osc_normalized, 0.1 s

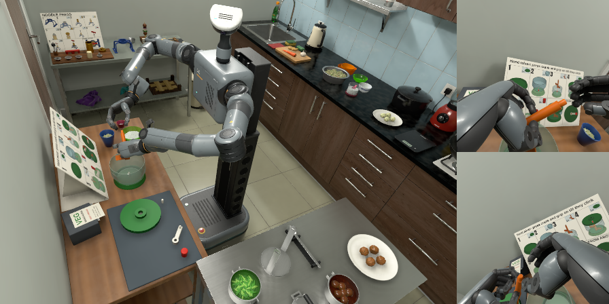R 509 -57 1096, 20 88 -42, 95 -28 -13, 32, tips 17 23 124, 26 71 125, 6 71 125, -15 71 121. L 524 21 1029, 4 -77 -63, -100 -6 0, 5, tips 18 -28 108, 25 -54 109, 6 -45 63, -14 -43 56. Base. Camera 697 1022 1892, -45 -60 -66, -86 50 12

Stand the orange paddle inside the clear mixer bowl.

[-0.001, 0.019, -0.006, 0.000, 0.000, 0.000, 0.33, 0.000, 0.000, 0.000, 0.000, 0.000, 0.000, 0.000, 0.000, 0.000, 0.000, 0.000, 0.000, 0.000, 0.000, 0.000, 0.000, 0.000, 0.000, 1.00, 0.000, 0.000, 0.000, 0.000, 0.000, 0.000, 0.000, 0.000, 0.000, 0.000, 0.000, 0.000, 0.000, 0.000, 0.000]
